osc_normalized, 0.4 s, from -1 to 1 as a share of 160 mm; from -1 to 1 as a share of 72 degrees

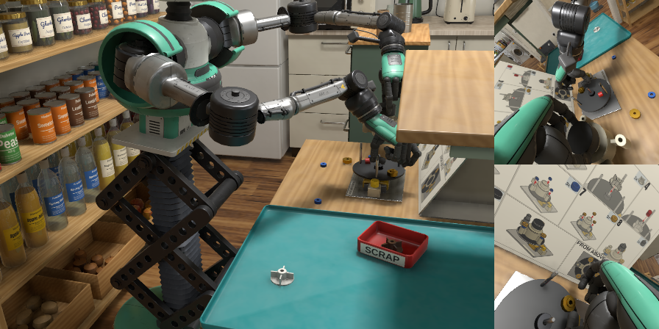R 605 -46 57, 1 -1 -100, 99 -14 1, 22, tips 16 21 106, 17 72 108, 6 44 74, -10 40 66, -22 39 60. L 566 146 150, 0 0 -100, -27 96 0, 27, tips 16 -18 124, 16 -75 125, 6 -45 63, -10 -43 56, -22 -42 51. Base. Camera 685 -1207 558, -33 86 -39, 94 34 -5

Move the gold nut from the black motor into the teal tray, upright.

[0.003, -0.002, -0.123, -0.003, -0.009, 0.000, 0.54, 0.000, 0.000, 0.000, 0.000, 0.000, 0.000, 0.000, 0.000, 0.000, 0.000, 0.000, 0.000, 0.000, 0.000, 0.000, 0.000, 0.000, 0.000, 0.000, 0.000, 0.000, 0.74, 0.002, -0.013, -0.007, 0.001, 0.014, -0.007, 0.000, 0.000, 0.000, 0.000, 0.000, 0.000, 0.000, 0.000, 0.000, 0.000, 0.000, 0.000]
